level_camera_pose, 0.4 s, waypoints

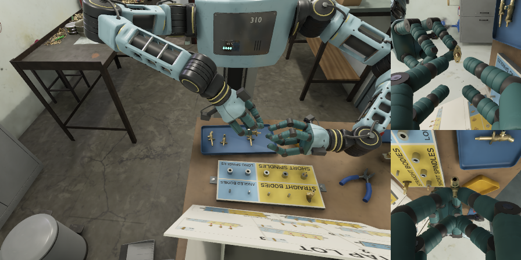R 136 429 398, 66 75 -7, 11 0 99, 2, tips 19 -10 131, 19 8 131, -19 6 130, -19 -6 130. L 188 453 375, -99 0 12, 0 100 0, 15, tips 19 16 131, 19 -16 131, -19 -16 131, -19 16 131. Base. Camera 567, -4 74 67, 100 6 0
R534607349566575493511500599002t500500500i500500500m500500500r500500500 L547613344401500512500600500015t500500500i500500500m500500500r500500500 B500500500

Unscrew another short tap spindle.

R534607349566575493511500599000t500505497i500490496m500492496r500508496 L540614344400498509498600500015t500501500r500499500
